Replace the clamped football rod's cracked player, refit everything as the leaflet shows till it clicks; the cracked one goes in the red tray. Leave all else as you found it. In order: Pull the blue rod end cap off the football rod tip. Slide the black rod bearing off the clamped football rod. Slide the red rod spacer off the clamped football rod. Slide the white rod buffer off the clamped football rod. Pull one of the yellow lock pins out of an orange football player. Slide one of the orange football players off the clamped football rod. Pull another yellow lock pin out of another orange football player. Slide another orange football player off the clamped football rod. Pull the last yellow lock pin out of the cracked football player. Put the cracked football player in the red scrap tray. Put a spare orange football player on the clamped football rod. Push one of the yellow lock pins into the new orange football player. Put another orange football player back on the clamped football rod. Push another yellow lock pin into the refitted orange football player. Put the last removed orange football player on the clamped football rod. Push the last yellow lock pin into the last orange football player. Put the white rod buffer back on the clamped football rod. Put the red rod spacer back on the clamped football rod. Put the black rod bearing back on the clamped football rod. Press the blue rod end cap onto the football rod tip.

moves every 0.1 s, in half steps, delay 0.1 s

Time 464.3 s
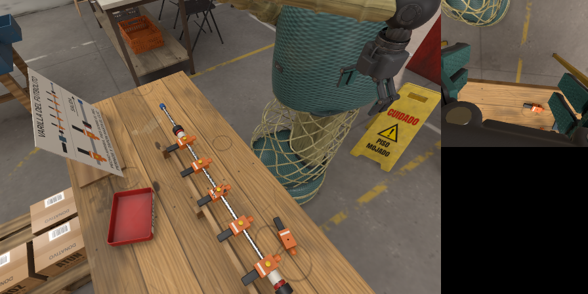C553 R592613368500600500536500407112e492558435

hold
B500500497
B500500490
B500500480
B500500469
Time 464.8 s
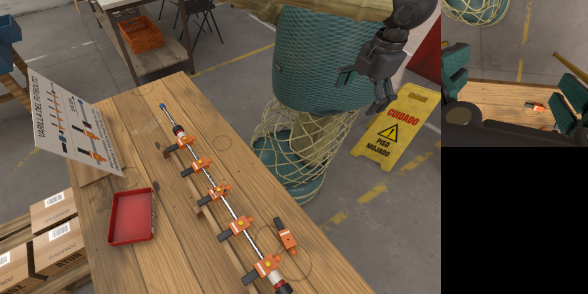C553 R590613368500600500534500406112e492558437

B500500459
R499500502 B500500451
B500500443
B500500436
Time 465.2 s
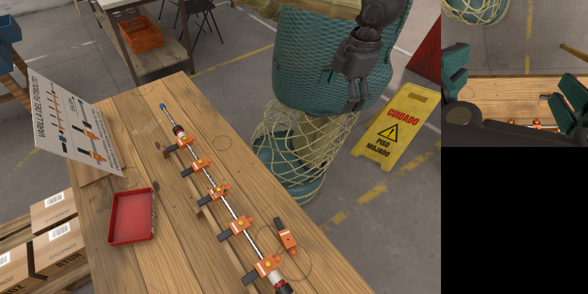C553 R573613371500600500519500402112e487558455

R499498502 B500500431
B500500426
B500500422
R500500500 B500500421
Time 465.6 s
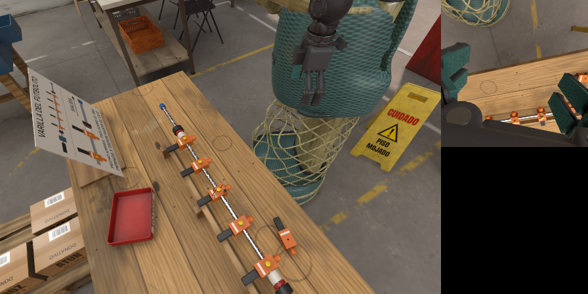C553 R550613381500600500497500400112e484558482

B500500420
R500500500 B500500421
B500500424
B500500427
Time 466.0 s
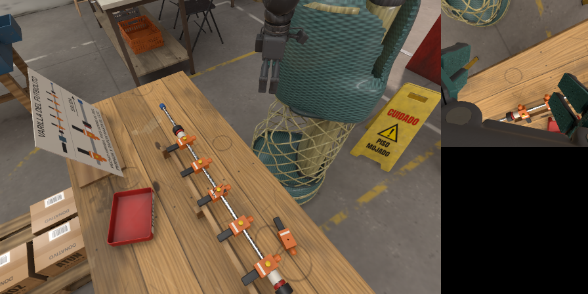C553 R528613396500600500473500404112e488558510

B500500431
B500500438
B500500446
R501500498 B500500453
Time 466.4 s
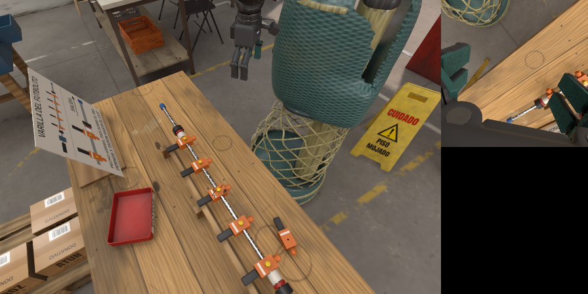C553 R514613412500600500455500411112e497558531

B500500462
R501500498 B500500472
B500500482
R501500496
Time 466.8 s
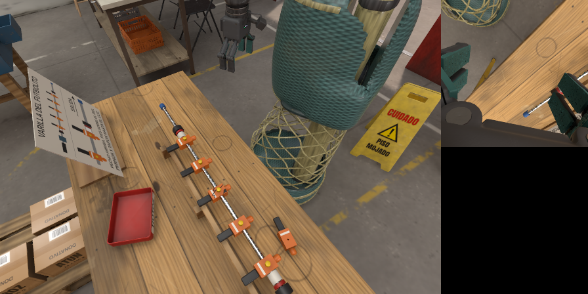C553 R508613420500600500447500415112e502558540

B495500499
B485500503
B474500504
B463500505
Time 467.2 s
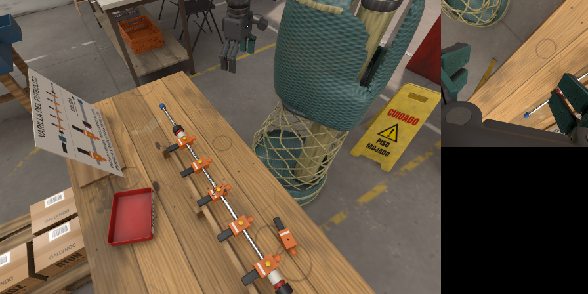C553 R513613416500600499448500415112e507558536

B454500507
R503500500 B447499508
B440499509
B436500507
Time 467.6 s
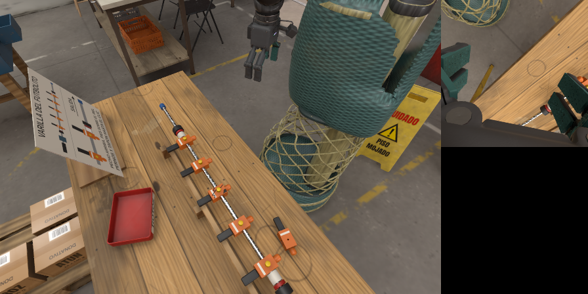C553 R534613402500600500450500414112e525558522

B434500507
B435499509
B438499509
B442500507
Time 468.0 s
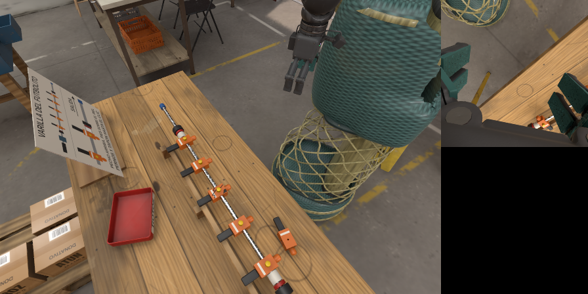C553 R561613386500600500452500412112e548558506

B448500506
B457500506
B467500505
B478500503
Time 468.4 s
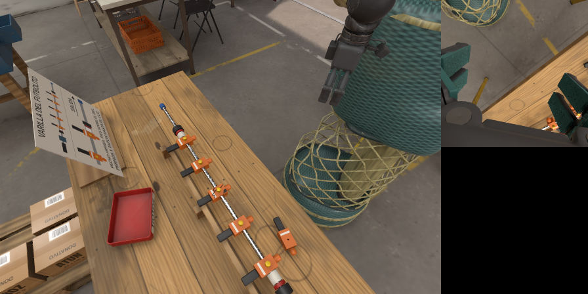C553 R579613376500600500453500412112e564558495

B490500502
B498500504
B501500510
B502500518
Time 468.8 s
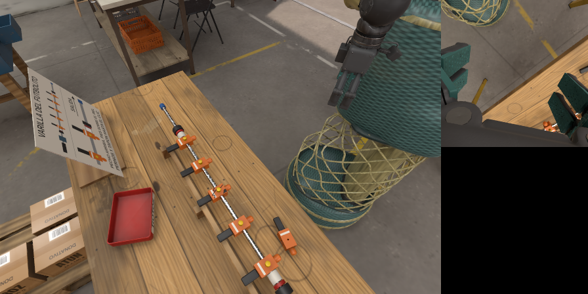C553 R581613374500600500455500411112e565558493

B502500527
B503500535
B504500542
R500500497 B504500549
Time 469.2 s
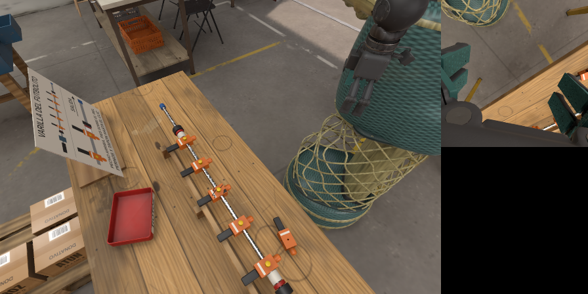C553 R588613365500600500464500407112e559558482

B504500556
B504500563
B505500568
B505500572
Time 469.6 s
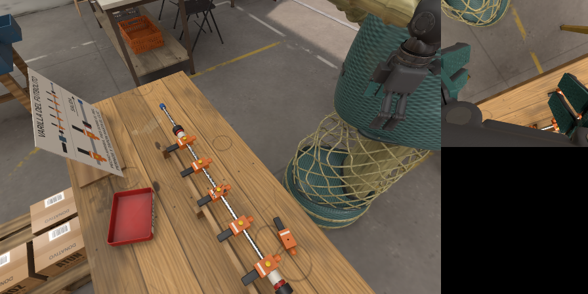C553 R601613351500600500482500402112e552558461

B505500576
R503500500 B506500579
B506500581
B506500582
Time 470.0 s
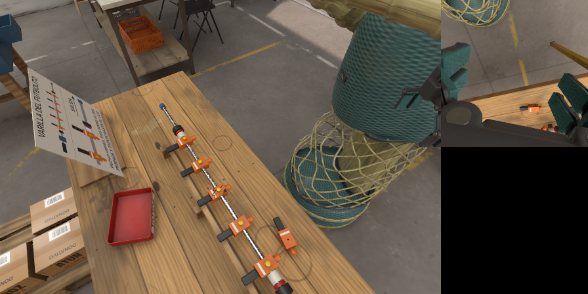C553 R622613338500600500505500400112e548558433

B506500583
B505500582
B505500581
B506500579
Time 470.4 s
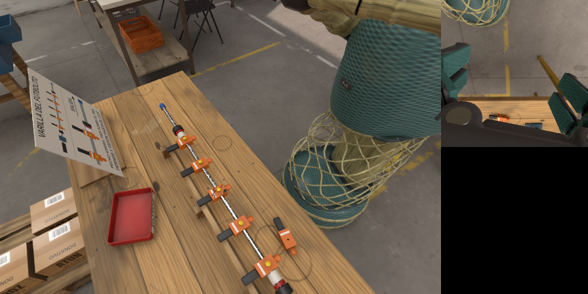C553 R646613330500600500530500405112e551558404

B506500575
B505500571
B505500567
B504500561
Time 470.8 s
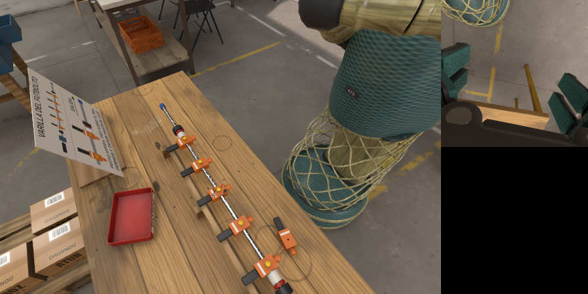C553 R668613328500600500550500413112e559558379

B504500554
B504500547
B503500541
R497500500 B502500533
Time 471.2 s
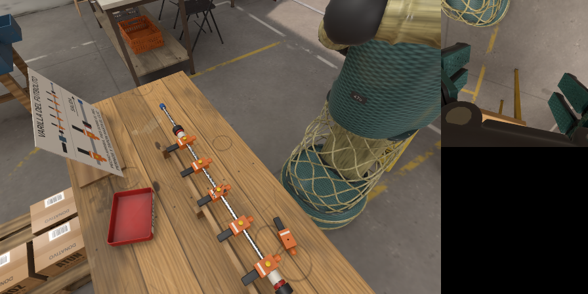C553 R683613330500600500562500422112e568558364

B502500524
B501500516
B501500508
hold
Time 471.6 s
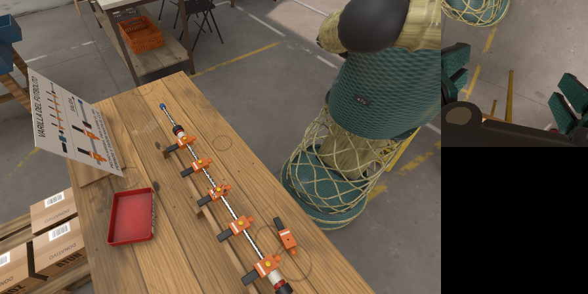C553 R689613331500600500566500425112e572558359

hold
R486500505500502500460 B500500500
R470500510500506500460
R442500517500512500460
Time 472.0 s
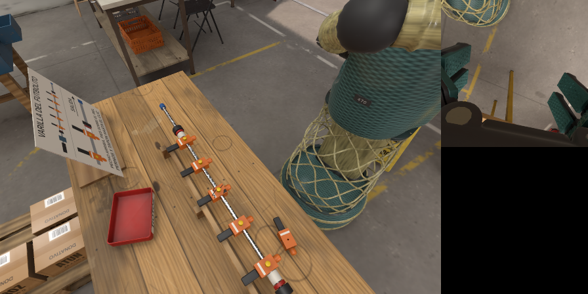C553 R687613331500600500566500424106e571558359

R419502525500516500460
R403502530500518500478
R397502531500520500500
R396502532502520501500
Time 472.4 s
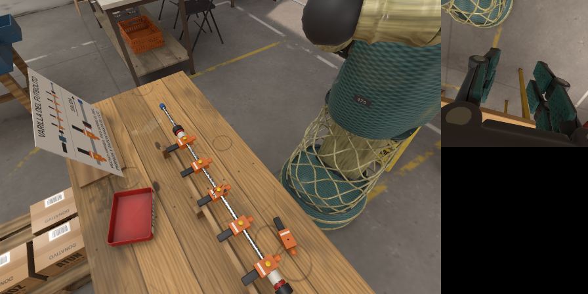C553 R666614338501600499554499416050e550557370

R395502534502520501500
R396502532502520501500
R394502531502520501500
R394502531502522501500
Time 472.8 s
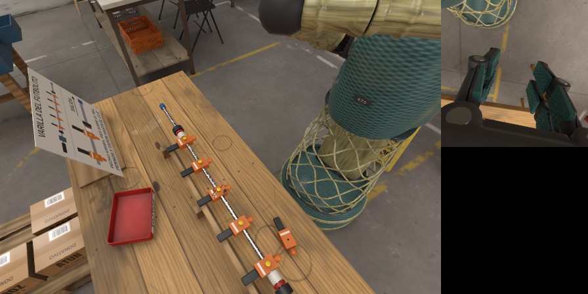C553 R643615345501600499541499409050e529558385

R396500532502522501500
R396500532502520501500
R396502532500520503500e424520588
R394502531500520503500
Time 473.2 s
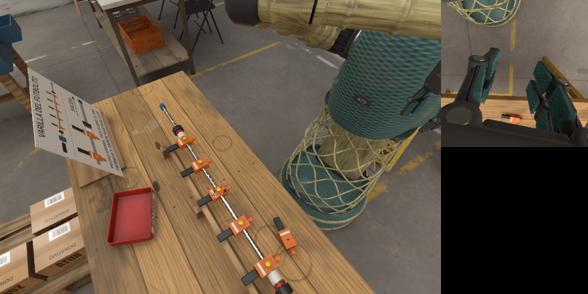C553 R620615352501600499526499403050e511562404

R394502531502520501500
R396502532502520501500
R397502531502520501500
R397500531502520501500e449528602
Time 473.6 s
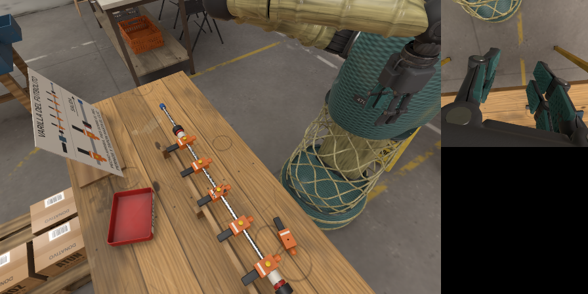C553 R597616359501600500511499401050e498567426

R394500531500522503500e453530602
R394502531500522503500
R396502532502520501500
R397502531502520501500
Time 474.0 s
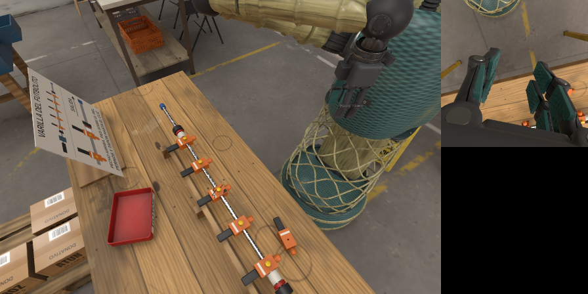C553 R575616366501600500495500400050e489574449

R396502529500520503500e479534599
R394500531500520503500e483536597
R394500531502520501500e489532592
R396500529500522500500e494530588
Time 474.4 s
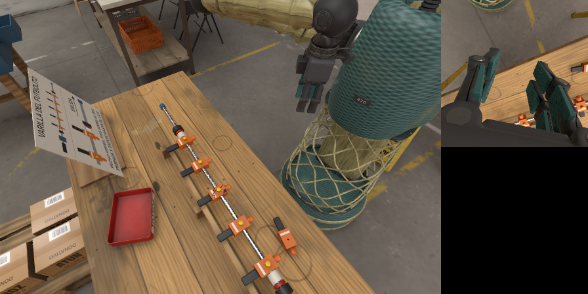C553 R552617374501600500480500402050e485582471

R396502529500522503500e497530585
R394502531500520503500
R394500531500520503500
R396502532500520503500
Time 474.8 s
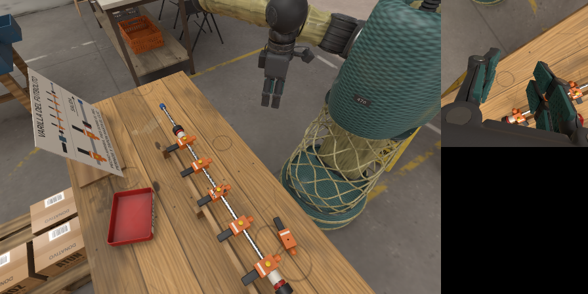C553 R529617381501600500465500406050e485588489

R396506532500520503500
R396508535502520501500e507528560
R398510536500520500500e508530556
R400514537499520502500e510526553
